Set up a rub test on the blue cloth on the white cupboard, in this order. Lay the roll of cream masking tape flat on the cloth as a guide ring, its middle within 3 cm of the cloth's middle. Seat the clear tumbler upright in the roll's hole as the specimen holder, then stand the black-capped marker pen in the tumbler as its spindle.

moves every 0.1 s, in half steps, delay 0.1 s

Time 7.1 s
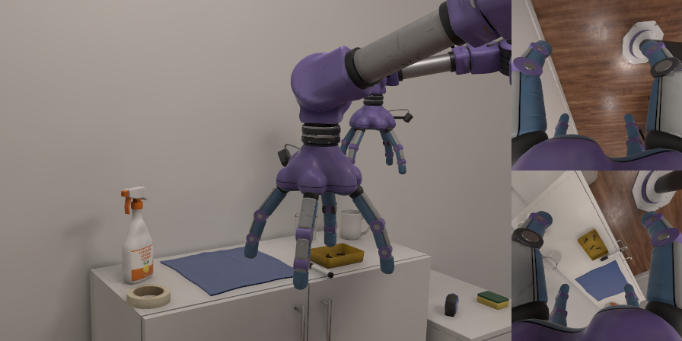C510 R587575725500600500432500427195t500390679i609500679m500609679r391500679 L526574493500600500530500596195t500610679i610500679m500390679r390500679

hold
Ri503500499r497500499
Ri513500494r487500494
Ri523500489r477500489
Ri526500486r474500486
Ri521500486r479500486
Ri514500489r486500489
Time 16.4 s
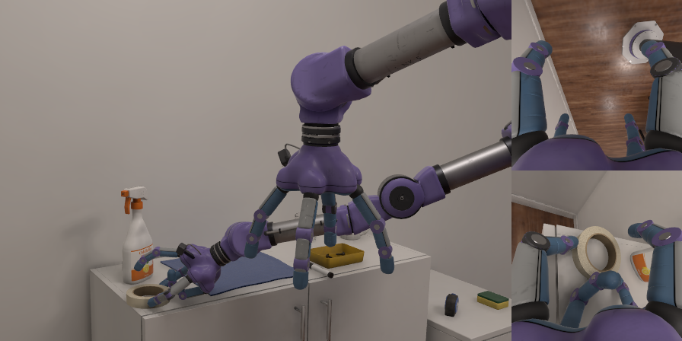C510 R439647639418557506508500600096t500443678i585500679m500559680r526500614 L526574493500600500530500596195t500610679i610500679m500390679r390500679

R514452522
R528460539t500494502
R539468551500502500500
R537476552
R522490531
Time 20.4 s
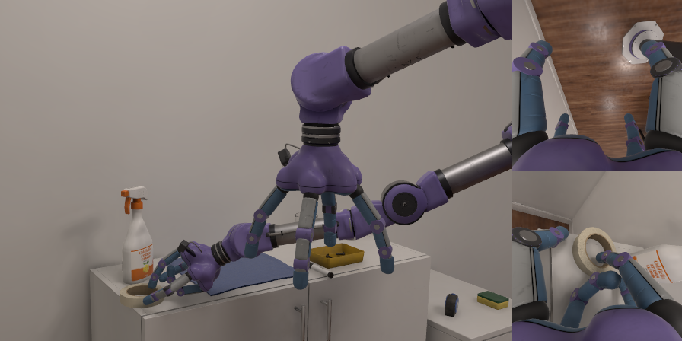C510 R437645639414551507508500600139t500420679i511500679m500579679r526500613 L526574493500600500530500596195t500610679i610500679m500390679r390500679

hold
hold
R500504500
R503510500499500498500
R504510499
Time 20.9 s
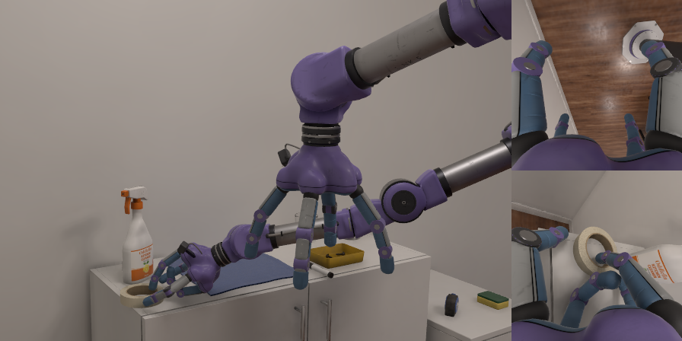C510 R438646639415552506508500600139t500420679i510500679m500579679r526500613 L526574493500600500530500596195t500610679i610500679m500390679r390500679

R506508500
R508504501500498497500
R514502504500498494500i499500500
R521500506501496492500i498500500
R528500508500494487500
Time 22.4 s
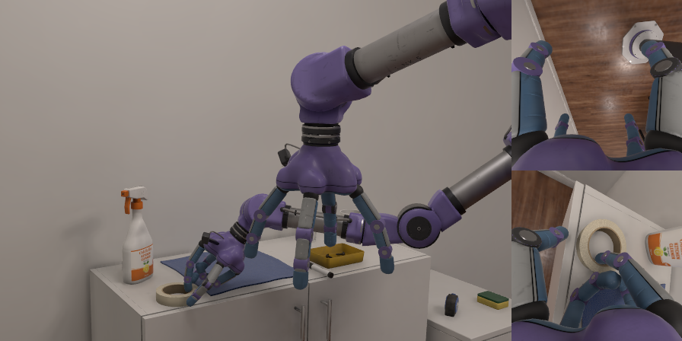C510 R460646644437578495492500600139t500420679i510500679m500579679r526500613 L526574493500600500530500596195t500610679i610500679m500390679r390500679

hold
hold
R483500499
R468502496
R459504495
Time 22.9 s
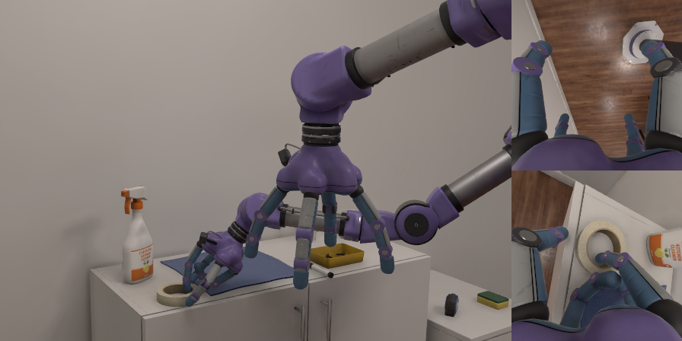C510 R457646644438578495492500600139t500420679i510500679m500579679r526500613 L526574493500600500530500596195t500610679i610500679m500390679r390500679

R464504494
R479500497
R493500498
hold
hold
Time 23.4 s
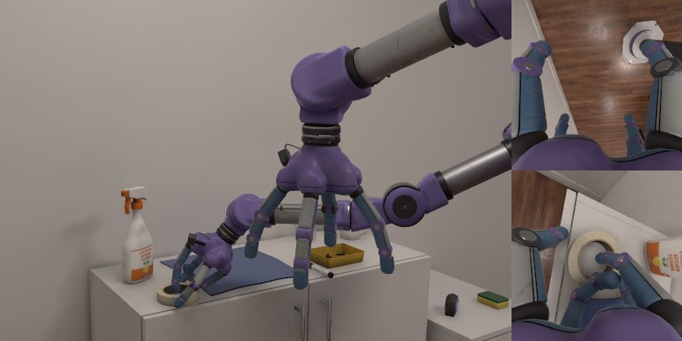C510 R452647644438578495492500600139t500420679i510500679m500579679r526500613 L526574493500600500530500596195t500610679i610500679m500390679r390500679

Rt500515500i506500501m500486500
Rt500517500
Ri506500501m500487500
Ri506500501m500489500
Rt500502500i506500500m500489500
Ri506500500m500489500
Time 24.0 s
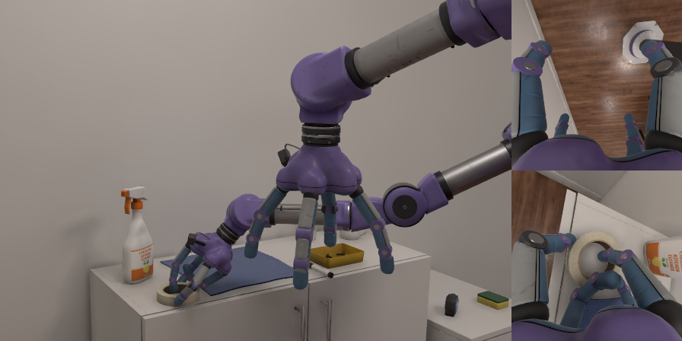C510 R452647644438578495492500600107t500436679i518500680m500563679r526500613 L526574493500600500530500596195t500610679i610500679m500390679r390500679

Rt500504499i506500500m500488498
Rt500507498i506500500m500487497
Rt500510498i506500500m500487498
Rt500513497i506500500m501487497
Rt500516497i506500500
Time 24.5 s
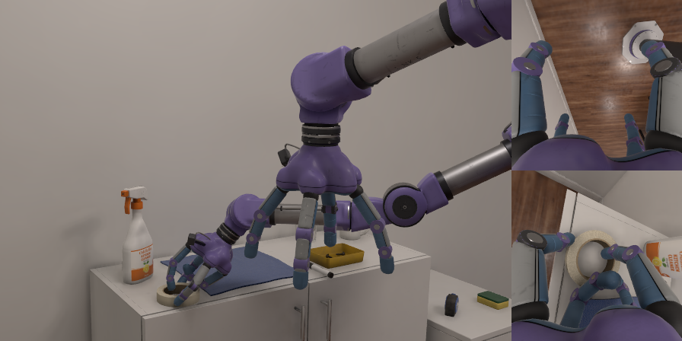C510 R452647644438578495492500600104t500435679i526500679m500559679r526500613 L526574493500600500530500596195t500610679i610500679m500390679r390500679

Rt500518496i507500500
R500496500
R501476502
R505454509
R520444541
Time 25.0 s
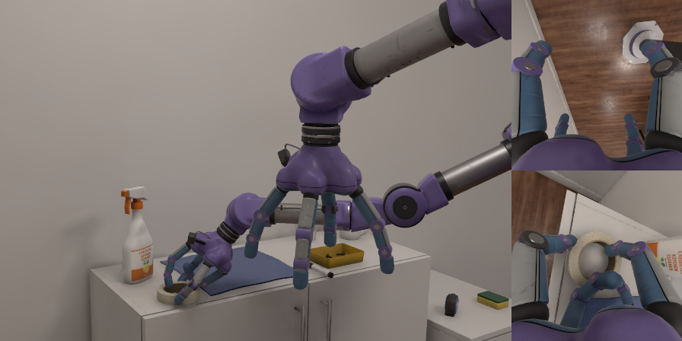C510 R452644644437578495492500600104t500439678i534500679m500563679r526500613 L526574493500600500530500596195t500610679i610500679m500390679r390500679

R537448577500502500500
R550468602500504500500
R554488609500504500500
R556500615500504500500
R555500616500504500500
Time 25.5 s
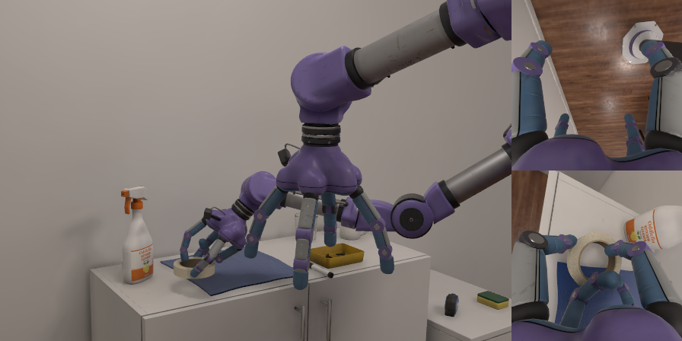C510 R464635666437578497495500600104t500439678i534500679m500563679r526500613 L526574493500600500530500596195t500610679i610500679m500390679r390500679

R556500615500504500500
R555502613500504500500
R555506613500504500500
R553514608500504500500
R539532582500504500500
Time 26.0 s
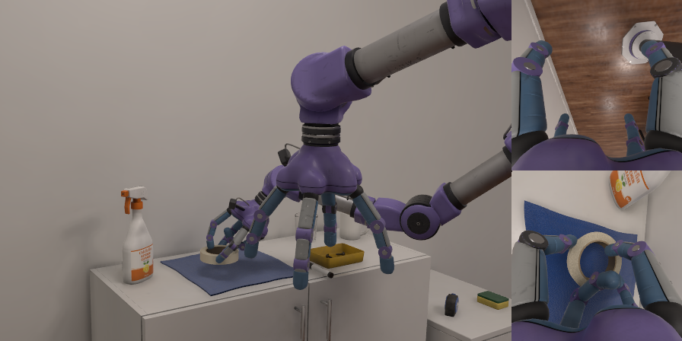C510 R479636697437577499498500600104t500440678i534500679m500563679r526500613 L526574493500600500530500596195t500610679i610500679m500390679r390500679

R524550553
R512550524500502500500
R505536509
R500516500
hold
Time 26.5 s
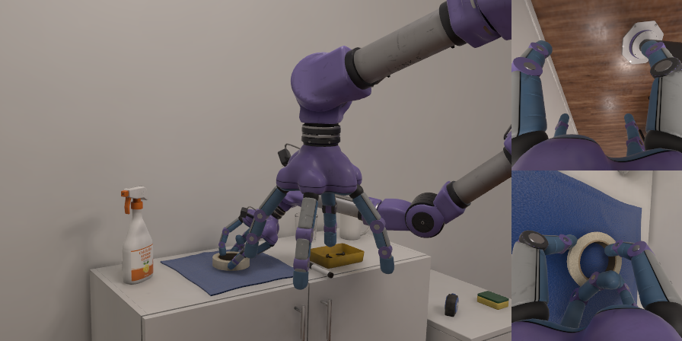C510 R484646707437577500500500600104t500440678i534500679m500563679r526500613 L526574493500600500530500596195t500610679i610500679m500390679r390500679

hold
hold
Rt500488500i510500502m500509500
Rt500481499m500513500
Rt500479500i510500502m500514501
R500502500t500491500i510500501m500507500
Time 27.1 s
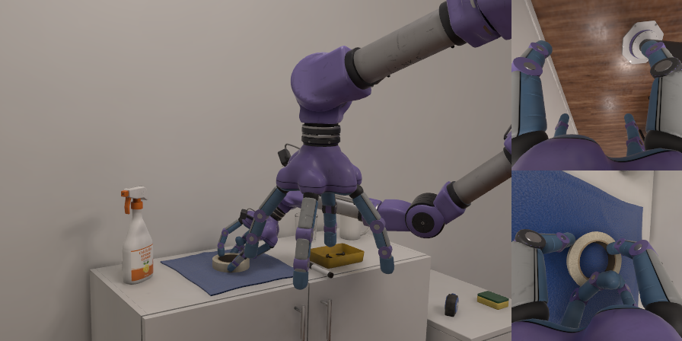C510 R484646707437577500500500600126t500426678i542500681m500572680r526500613 L526574493500600500530500596195t500610679i610500679m500390679r390500679

Rt500503501i510500501m500499499
Rt500508501i509500500
Ri509500500
Ri510500500m500499500
Ri510500500
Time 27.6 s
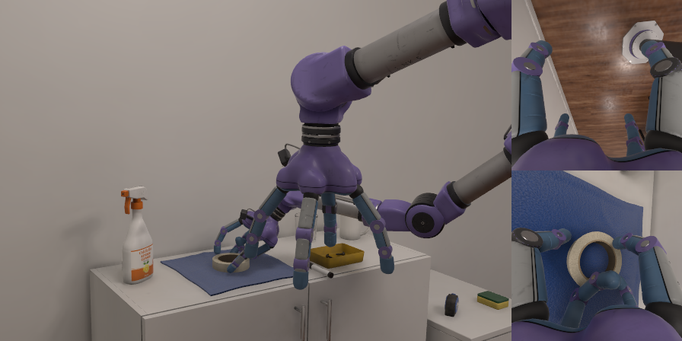C510 R484646707437577500500500600126t500427679i556500682m500573679r526500613 L526574493500600500530500596195t500610679i610500679m500390679r390500679

Ri510500500
Ri510500499
Ri510500499
R500496500i510500499
R500480500i510500499
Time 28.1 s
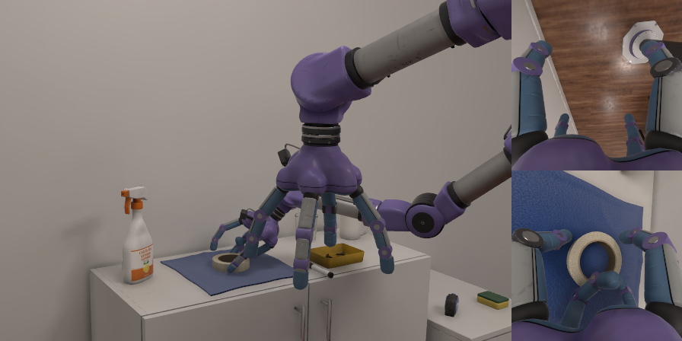C510 R484646707437577500500500600125t500427679i571500681m500572679r526500613 L526574493500600500530500596195t500610679i610500679m500390679r390500679

R504458505i510500498
R517436523500502497500i509500498
R532428544499504496500
R550438568499506496500
R563460583498506494500
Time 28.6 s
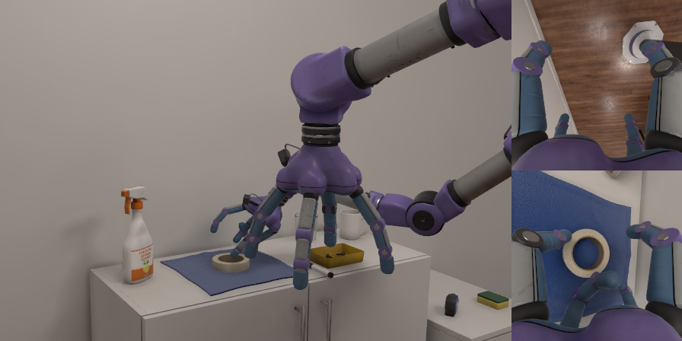C510 R488632713438578502502500600125t500427679i584500679m500572679r526500613 L526574493500600500530500596195t500610679i610500679m500390679r390500679

R568474592499506493500i501500500
R569480593499506493500
R569484593499506496500
R569484593499506496500
R569484593499508493500
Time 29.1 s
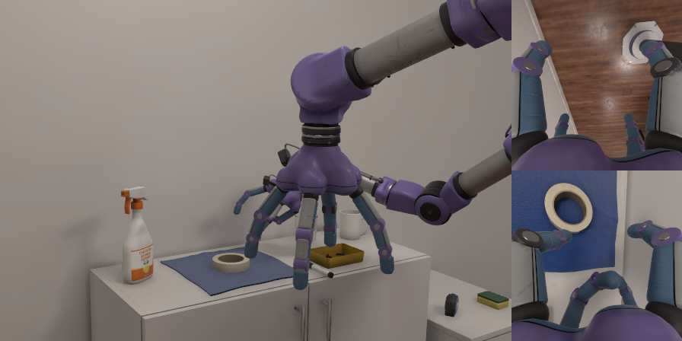C510 R507626737442581504508500600125t500427679i585500679m500572679r526500613 L526574493500600500530500596195t500610679i610500679m500390679r390500679

R569482593499508493500
R571484592500506494500
R571484592500506494500
R570484590500508494500
R568482592500508494500
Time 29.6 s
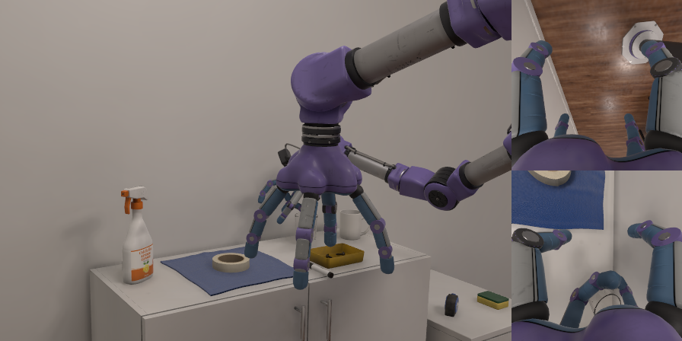C510 R526621762447584508515500599125t500427679i585500679m500572679r526500613 L526574493500600500530500596195t500610679i610500679m500390679r390500679

R567484590499506496500
R563486583499506496500
R549488563500506494500
R532492544
R515496521
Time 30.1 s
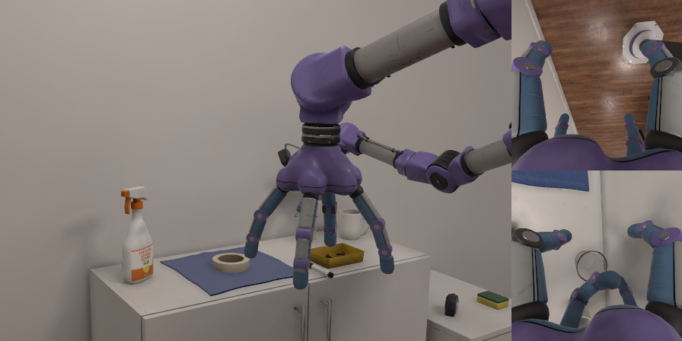C510 R542618783451586509520501598125t500427679i585500679m500572679r526500613 L526574493500600500530500596195t500610679i610500679m500390679r390500679

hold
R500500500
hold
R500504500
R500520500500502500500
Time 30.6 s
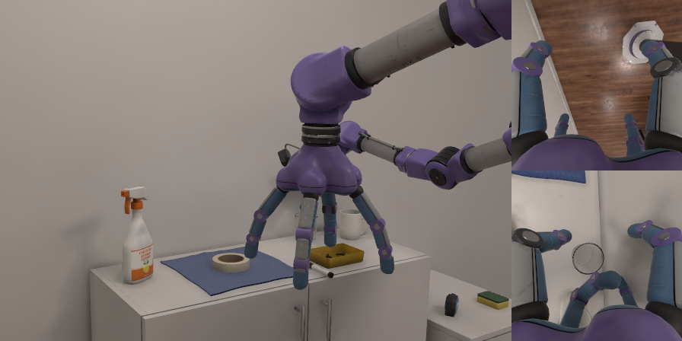C510 R544617785451587510520500598125t500427679i585500679m500572679r526500613 L526574493500600500530500596195t500610679i610500679m500390679r390500679

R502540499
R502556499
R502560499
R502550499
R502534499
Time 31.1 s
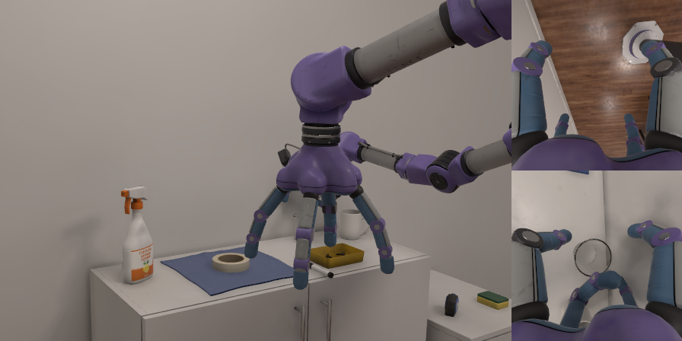C510 R544630784451587510521500598125t500427679i585500679m500572679r526500613 L526574493500600500530500596195t500610679i610500679m500390679r390500679

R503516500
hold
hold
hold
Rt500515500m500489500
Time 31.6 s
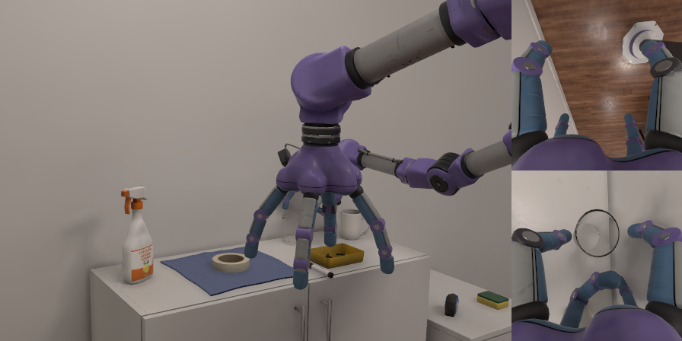C510 R544633784451587510521500598125t500427679i585500679m500572679r526500613 L526574493500600500530500596195t500610679i610500679m500390679r390500679

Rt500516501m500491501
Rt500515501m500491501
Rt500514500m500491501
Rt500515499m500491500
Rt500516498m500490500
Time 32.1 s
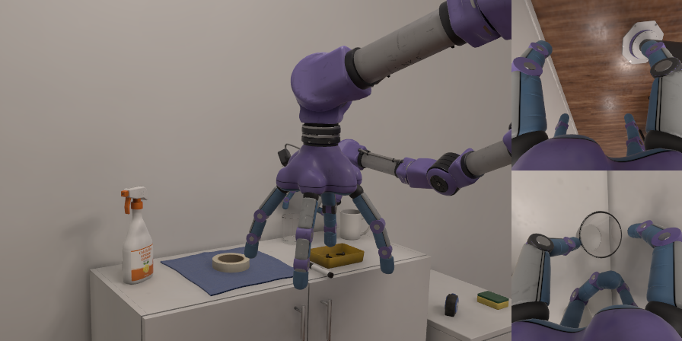C510 R544633784451587510521500598087t500451679i585500679m500558680r526500613 L526574493500600500530500596195t500610679i610500679m500390679r390500679

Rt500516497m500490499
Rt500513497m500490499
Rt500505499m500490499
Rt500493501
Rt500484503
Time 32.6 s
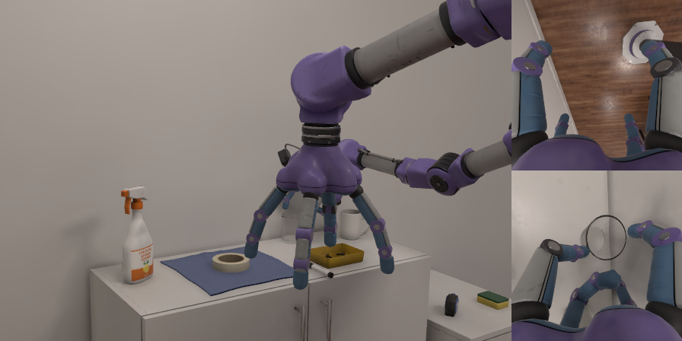C510 R544633784451587510521500598059t500465677i585500679m500544679r526500613 L526574493500600500530500596195t500610679i610500679m500390679r390500679

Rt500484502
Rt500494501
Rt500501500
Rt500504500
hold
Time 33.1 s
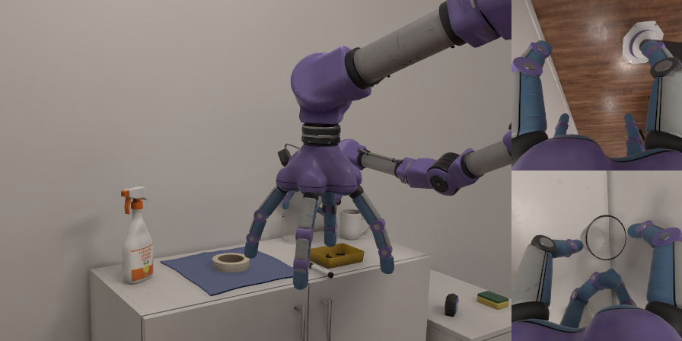C510 R544633784451587510521500598068t500455679i585500679m500542679r526500613 L526574493500600500530500596195t500610679i610500679m500390679r390500679

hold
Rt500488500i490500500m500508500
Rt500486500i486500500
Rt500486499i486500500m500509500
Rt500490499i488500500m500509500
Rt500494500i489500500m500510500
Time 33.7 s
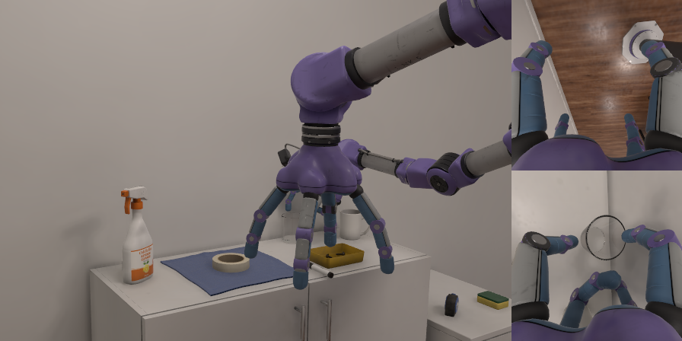C510 R544633784451587510521500598095t500438679i569500679m500552679r526500613 L526574493500600500530500596195t500610679i610500679m500390679r390500679

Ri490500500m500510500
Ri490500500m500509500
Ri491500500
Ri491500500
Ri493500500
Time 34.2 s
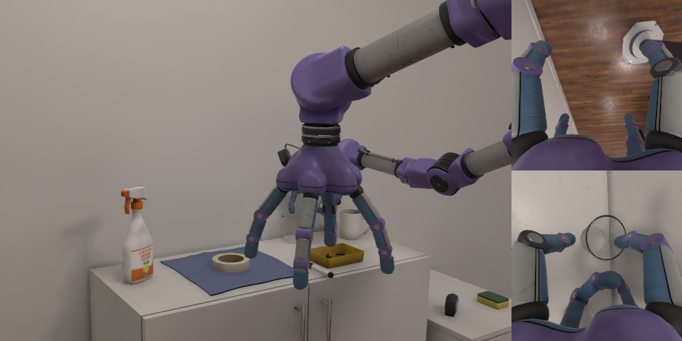C510 R544633784451587510521500598109t500435679i555500679m500564679r526500613 L526574493500600500530500596195t500610679i610500679m500390679r390500679

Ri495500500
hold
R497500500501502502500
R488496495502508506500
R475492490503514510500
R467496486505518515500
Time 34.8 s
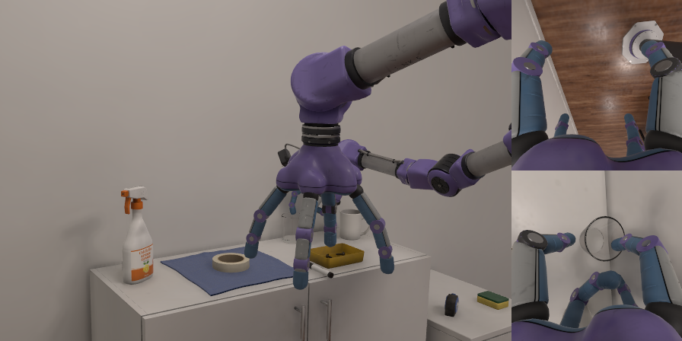C510 R543632784449585513525500597110t500435679i550500679m500564679r526500613 L526574493500600500530500596195t500610679i610500679m500390679r390500679

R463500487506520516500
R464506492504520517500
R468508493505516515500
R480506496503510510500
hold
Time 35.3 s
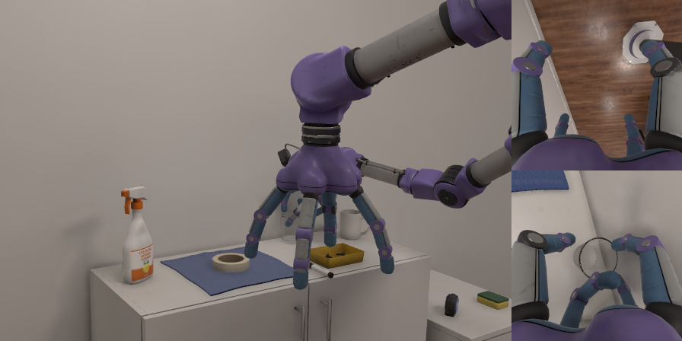C510 R533633782442577526541500591110t500435679i550500679m500564679r526500613 L526574493500600500530500596195t500610679i610500679m500390679r390500679

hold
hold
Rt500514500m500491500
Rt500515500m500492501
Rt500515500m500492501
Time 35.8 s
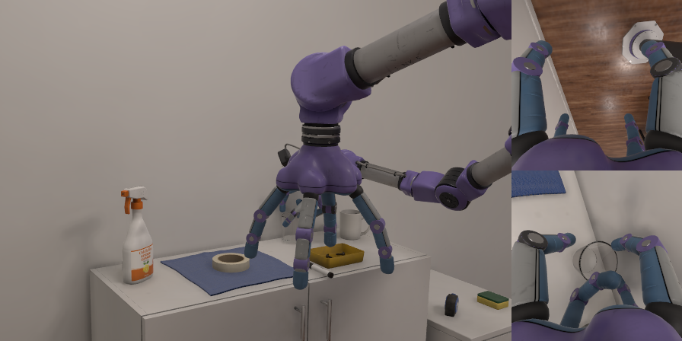C510 R533632782441576527541500591098t500443679i550500679m500560679r526500613 L526574493500600500530500596195t500610679i610500679m500390679r390500679

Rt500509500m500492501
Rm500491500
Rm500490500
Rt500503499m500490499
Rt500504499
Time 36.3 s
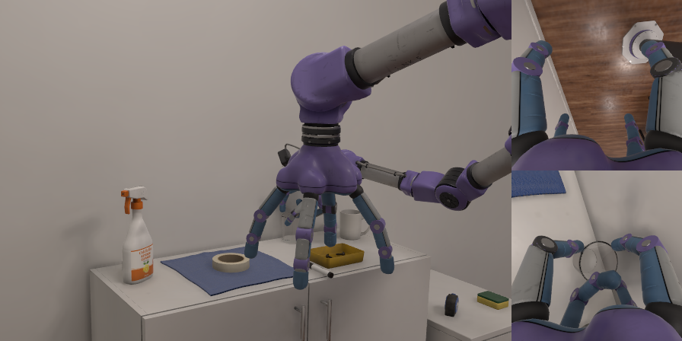C510 R533632782441576527541500591074t500454679i550500679m500548680r526500613 L526574493500600500530500596195t500610679i610500679m500390679r390500679

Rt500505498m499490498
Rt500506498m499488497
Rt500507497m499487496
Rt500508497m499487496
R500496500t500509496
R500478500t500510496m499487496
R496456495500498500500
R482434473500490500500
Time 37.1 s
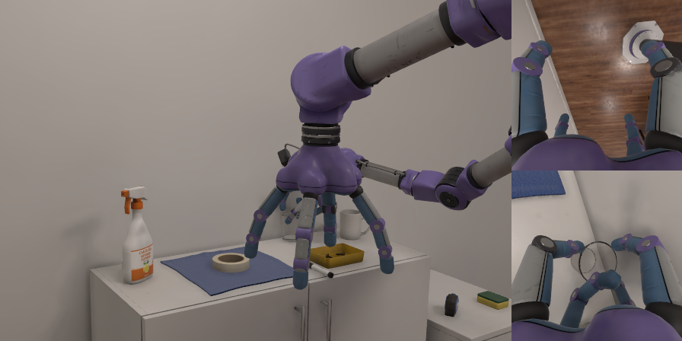C510 R533628782441576526541500591071t500455678i550500679m498546680r526500613 L526574493500600500530500596195t500610679i610500679m500390679r390500679

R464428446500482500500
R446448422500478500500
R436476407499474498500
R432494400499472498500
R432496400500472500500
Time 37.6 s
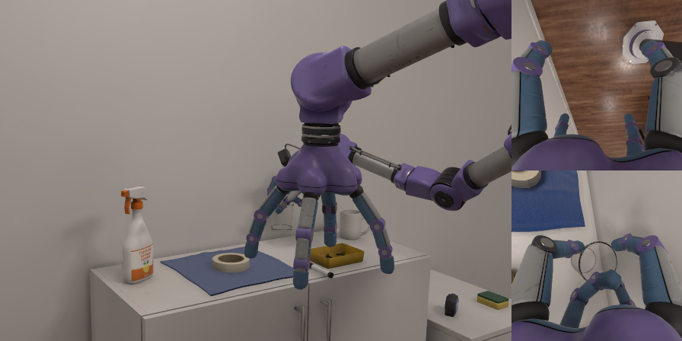C510 R519618761438577514521500598071t500455678i550500679m498546680r526500613 L526574493500600500530500596195t500610679i610500679m500390679r390500679

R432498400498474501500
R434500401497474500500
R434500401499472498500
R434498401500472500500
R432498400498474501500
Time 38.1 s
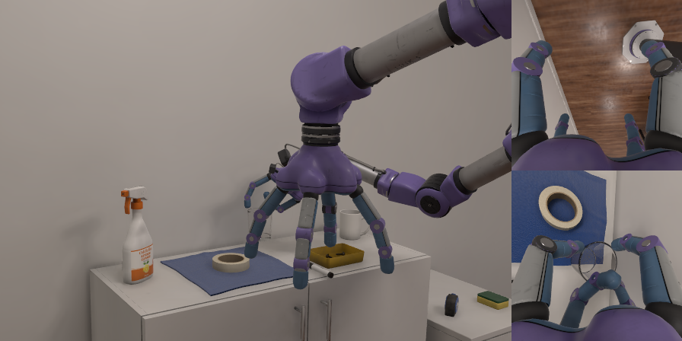C510 R500618734436577498497500600071t500455678i550500679m498546680r526500613 L526574493500600500530500596195t500610679i610500679m500390679r390500679

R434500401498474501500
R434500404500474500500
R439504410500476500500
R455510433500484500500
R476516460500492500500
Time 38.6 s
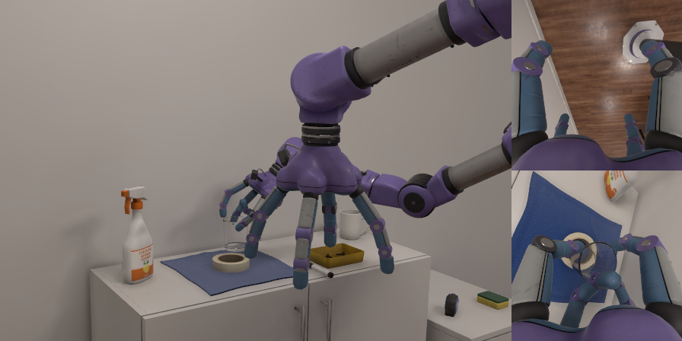C510 R484619709438577484475500597071t500455678i550500679m498546680r526500613 L526574493500600500530500596195t500610679i610500679m500390679r390500679

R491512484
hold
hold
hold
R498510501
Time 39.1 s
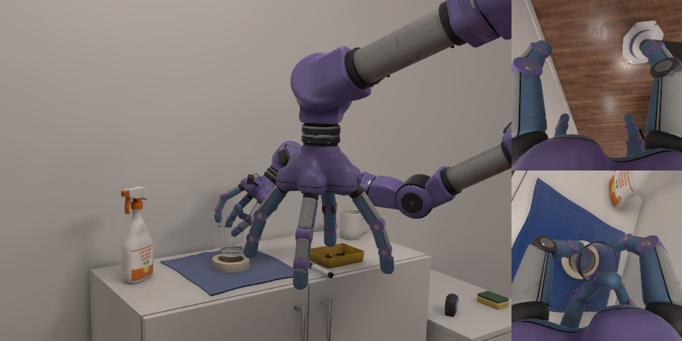C510 R483621707438577484474500597071t500455678i550500679m498546680r526500613 L526574493500600500530500596195t500610679i610500679m500390679r390500679

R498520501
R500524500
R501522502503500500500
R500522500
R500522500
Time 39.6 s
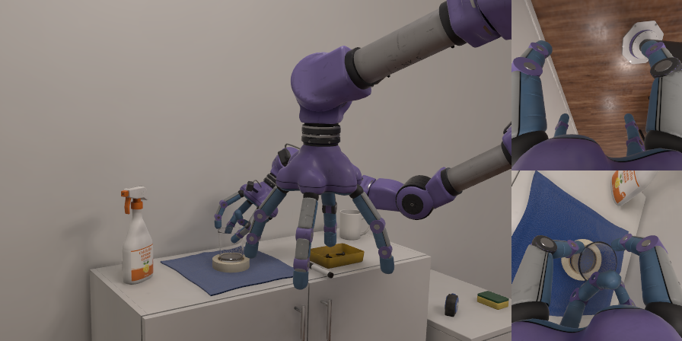C510 R483627707438577484474499597071t500455678i550500679m498546680r526500613 L526574493500600500530500596195t500610679i610500679m500390679r390500679

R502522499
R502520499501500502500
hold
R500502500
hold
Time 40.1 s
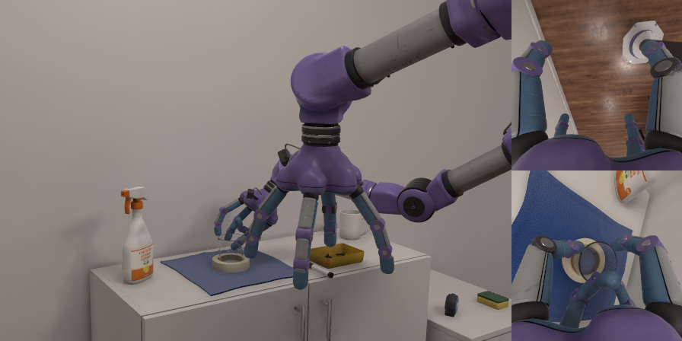C510 R483631707438577485474498597071t500455678i550500679m498546680r526500613 L526574493500600500530500596195t500610679i610500679m500390679r390500679

hold
Rt500487500i509500500m500509500
Ri514500502m500508500
Rt500486500i514500502
Ri514500501m501508499
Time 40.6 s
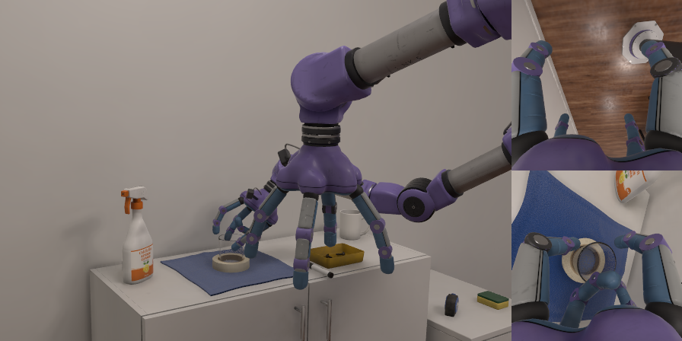C510 R483631707438577485474498597091t500442678i562500681m498553680r526500613 L526574493500600500530500596195t500610679i610500679m500390679r390500679

Rt500499500i513500500m501505499
Rt500502501i512500500
Rt500503501i511500499m501501500
Ri510500498
Ri509500498
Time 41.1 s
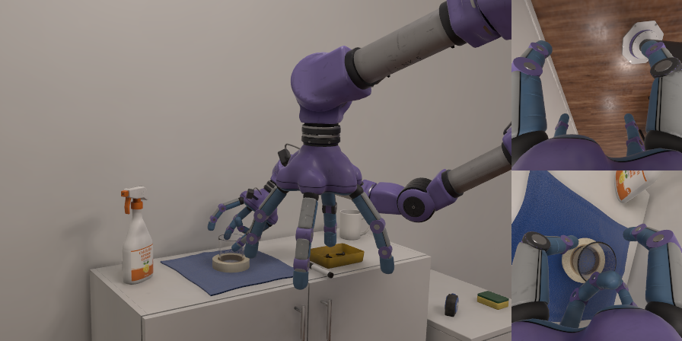C510 R483631707438577485474498597095t500443679i579500680m500557679r526500613 L526574493500600500530500596195t500610679i610500679m500390679r390500679

hold
hold
R500480500i501500500
R500454500
R500422500
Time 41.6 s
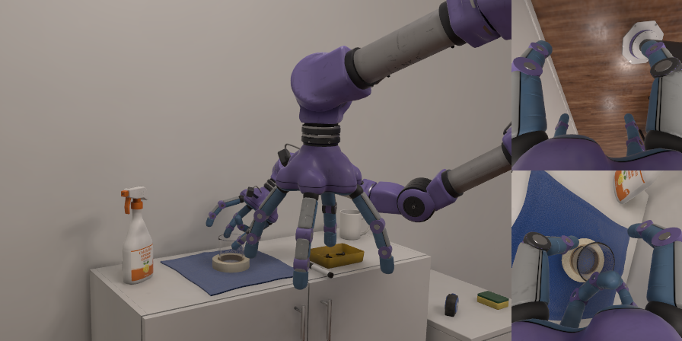C510 R483626707438577485474498597095t500443679i585500679m500557679r526500613 L526574493500600500530500596195t500610679i610500679m500390679r390500679

R499406498
R500418500
R500442500
R500472500
hold
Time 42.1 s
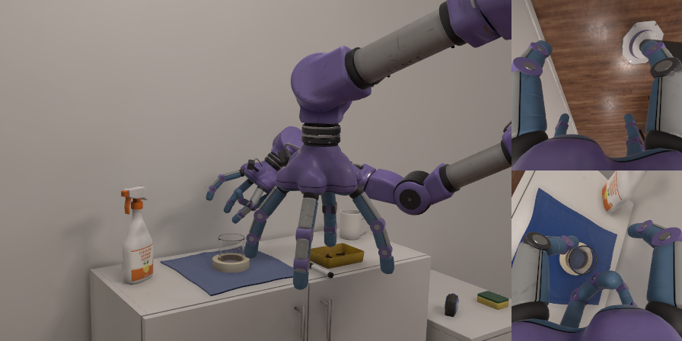C510 R483609707438577485474498597095t500443679i585500679m500558679r526500613 L526574493500600500530500596195t500610679i610500679m500390679r390500679

hold
hold
R513500497506490498500t500512499i556500482m500488499r459500557
R530500492513478494500i561500479r381500571
R549498490521468490500t500512495m500488496r332500529
R563498488525460489500t500511490i516500489m500489490r365500488
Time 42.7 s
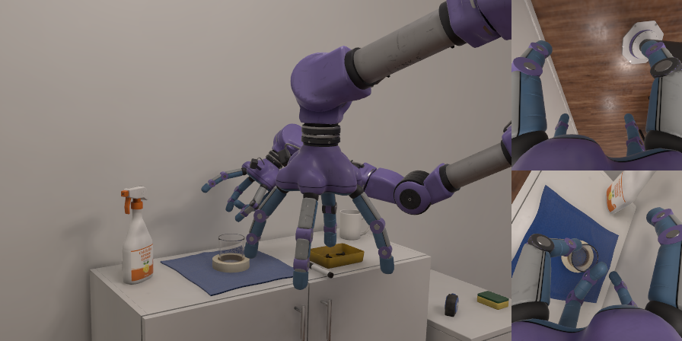C510 R487609706442579484464492593075t500453678i638500664m500548678r457500684 L526574493500600500530500596195t500610679i610500679m500390679r390500679

R569500485526454488500t500512486m500486485
R568500487526454488500t500512490m500488489
R553500488522462489500t500509494m500489494
R540500492516472491500t500505498m500497498
R522500495508484493500m500496499
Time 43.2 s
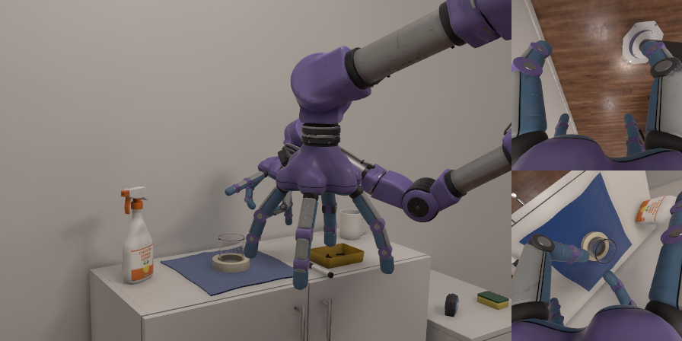C510 R504608703455588485432477570038t500471663i646500658m500529663r354500658 L526574493500600500530500596195t500610679i610500679m500390679r390500679

Rt500499502m500497499
Rt500498502i497500502m500489495r503500503
Rt500502499i500500499m501500500r500500499
Rt500502498i501500499m500502501r496500496
R500500500t500502499m500504503r503500503
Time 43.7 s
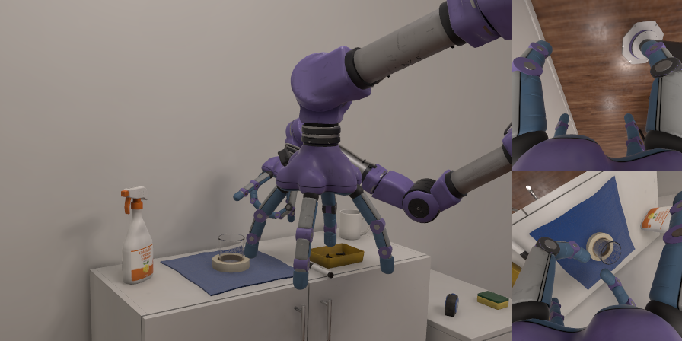C510 R506609702458589484429478566032t500472663i644500659m500524661r356500659 L526574493500600500530500596195t500610679i610500679m500390679r390500679

Rr512500509
Rr512500510
Rr512500509
Rr512500508
Rr513500508
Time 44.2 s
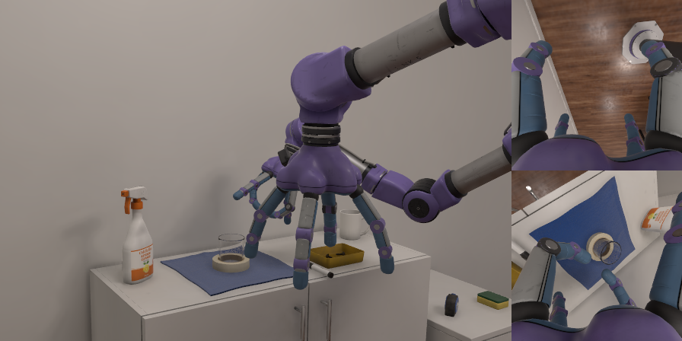C510 R506609702458589484429478567034t500473663i646500657m500527663r371500671 L526574493500600500530500596195t500610679i610500679m500390679r390500679

Rr513500507
Rr514500507
Rr514500506
Rr514500506
Rr514500505
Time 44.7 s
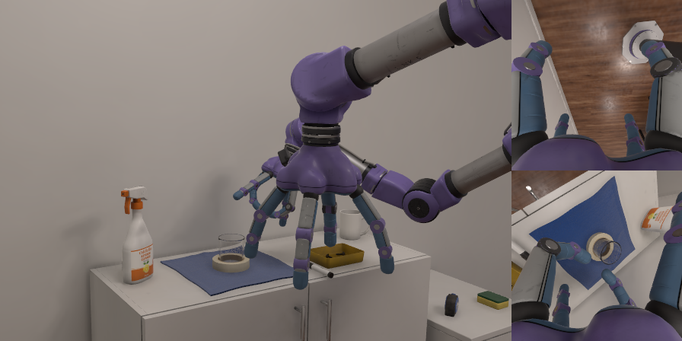C510 R506609702458589484429478567034t500473663i646500657m500527663r392500682 L526574493500600500530500596195t500610679i610500679m500390679r390500679

Rr514500505
Rr515500504
R507504499504494499500r515500504
R516508497507488496500r515500503
R523512493512482495500r515500502
